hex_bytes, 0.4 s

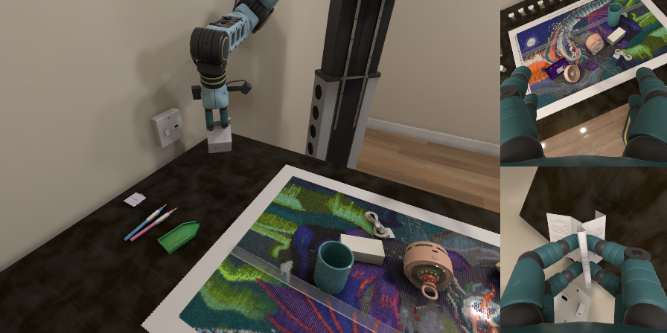R -95 327 663, -4 96 27, 14 27 -95, 0, tips 19 -9 129, 19 5 127, -19 8 128, -19 -7 128. L 527 138 413, -56 67 -49, -56 13 82, 112, tips 19 66 131, 19 -66 131, -19 -66 131, -19 66 131. Camera 444, -1 58 82, 100 1 0

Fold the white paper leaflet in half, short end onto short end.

7F9B2099375A7FC804FFF80080080080080080080080080080080C7EF8037FD807800800800000800800800800800800800800800800800800
